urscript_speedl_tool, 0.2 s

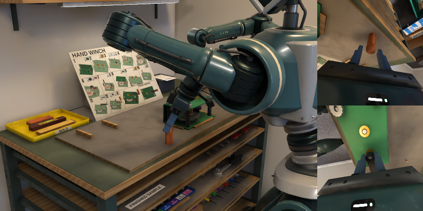R 146 364 1288, 0 100 0, -77 0 63, 24. L 30 416 1037, -44 89 8, -18 -1 -98, 43. Base. Camera 490, 0 32 95, 100 0 0

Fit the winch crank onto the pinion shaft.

speedl(in_tool([0.003, 0.002, 0.047, 0.00, 0.00, 0.00]), a=5) # right
rq_move(252) # right
speedl(in_tool([0.026, 0.005, 0.050, 0.00, 0.00, 0.00]), a=5) # left
rq_move(156) # left
set_base([0.000, 0.000, 0.00])
